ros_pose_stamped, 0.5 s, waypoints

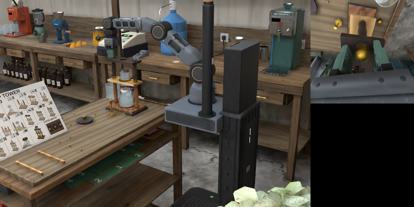R 632 76 346, 0 0 -100, 31 -95 0, 44. Base. Camera -890 1695 833, 56 -75 -34, -81 -59 -4
pose: {position: {x: 0.6320, y: 0.0762, z: 0.3457}, orientation: {x: -0.987, y: -0.158, z: -0.002, w: 0.000}}
gripper: {position: 0.0435}
base: {forward: 0.0000, left: 0.0000, turn_left: 0.000}

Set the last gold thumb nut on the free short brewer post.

pose: {position: {x: 0.6317, y: 0.0757, z: 0.3606}, orientation: {x: -0.988, y: -0.156, z: -0.002, w: 0.000}}
gripper: {position: 0.0437}
